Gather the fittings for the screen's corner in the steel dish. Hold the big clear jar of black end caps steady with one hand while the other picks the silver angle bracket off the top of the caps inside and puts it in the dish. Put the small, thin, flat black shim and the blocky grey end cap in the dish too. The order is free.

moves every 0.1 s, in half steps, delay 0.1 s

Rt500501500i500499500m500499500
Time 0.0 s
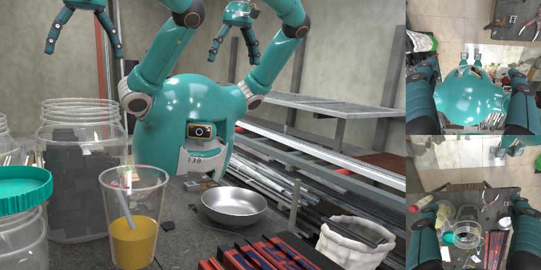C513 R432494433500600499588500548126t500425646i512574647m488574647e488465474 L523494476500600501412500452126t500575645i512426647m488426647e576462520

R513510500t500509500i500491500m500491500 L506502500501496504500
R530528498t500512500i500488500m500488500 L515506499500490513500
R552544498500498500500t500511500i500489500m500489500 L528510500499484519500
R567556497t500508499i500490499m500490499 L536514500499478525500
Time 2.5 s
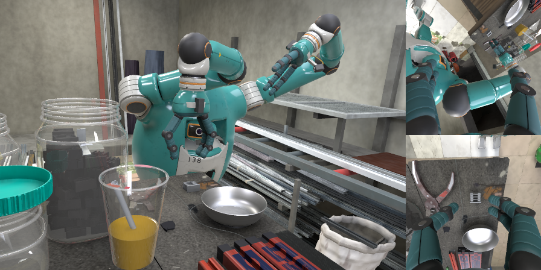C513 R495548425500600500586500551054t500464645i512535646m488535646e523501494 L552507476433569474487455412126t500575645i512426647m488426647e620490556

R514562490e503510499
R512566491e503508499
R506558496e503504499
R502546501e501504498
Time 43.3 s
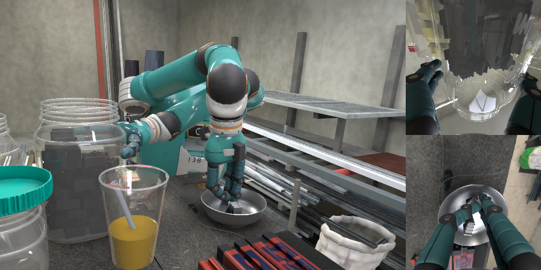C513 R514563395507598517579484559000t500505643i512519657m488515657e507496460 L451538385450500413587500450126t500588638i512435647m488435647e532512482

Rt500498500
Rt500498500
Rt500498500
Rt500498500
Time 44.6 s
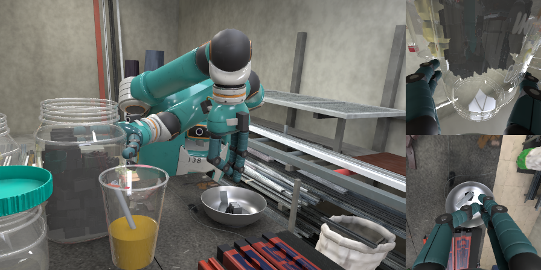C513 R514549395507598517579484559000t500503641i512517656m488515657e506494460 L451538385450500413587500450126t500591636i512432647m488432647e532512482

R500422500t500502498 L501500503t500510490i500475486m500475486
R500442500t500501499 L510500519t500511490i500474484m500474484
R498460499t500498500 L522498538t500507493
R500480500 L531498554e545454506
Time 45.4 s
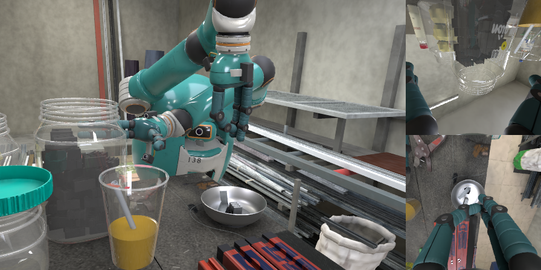C513 R514528395507598517579484559000t500504638i512517656m488515657e500488458 L459538400450500413587500450126t500601626i512398629m488398629e544501484

L531498556e535472510
L525502543e527482508
Rt500501499 L517496530e517486506
Rt500499500 L507500515e508494503
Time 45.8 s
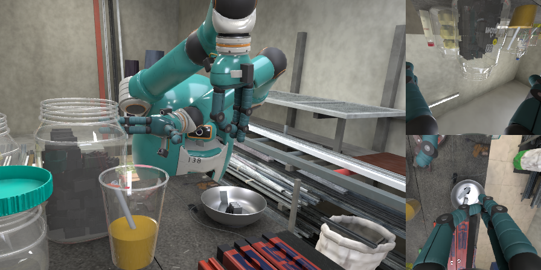C513 R514528395507598517579484559000t500505637i512517656m488515657e500488458 L465538410450500413587500450126t500601626i512398629m488397629e552495486

Le502500501
Rt500499500
hold
Rt500501499
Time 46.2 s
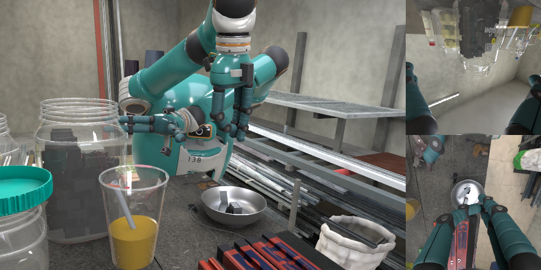C513 R514528395507598517579484559000t500504637i512517656m488515657e500488458 L467537413450500413587500450126t500601626i512398629m488397629e553494486

hold
hold
Rt500501499
Rt500501499
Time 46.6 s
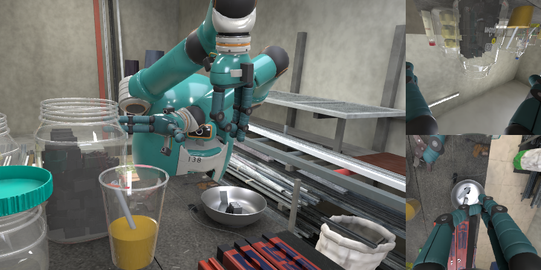C513 R514528395507598517579484559000t500505636i512517656m488515657e500488458 L467537413450500413587500450126t500601626i512398629m488397629e553494486

Rt500501499
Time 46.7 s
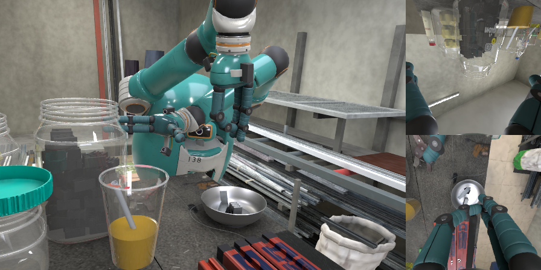C513 R514528395507598517579484559000t500505636i512517656m488515657e500488458 L467537413450500413587500450126t500601626i512398629m488397629e553494486

Rt500501499
Rt500501499
Rt500499500
hold
hold
hold
hold
Rt500501499
hold
hold
Rt500501499
hold
Rt500501499
Rt500501499
Rt500501499
Rt500501499
Rt500501499
Rt500499500
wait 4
Rt500501499
done
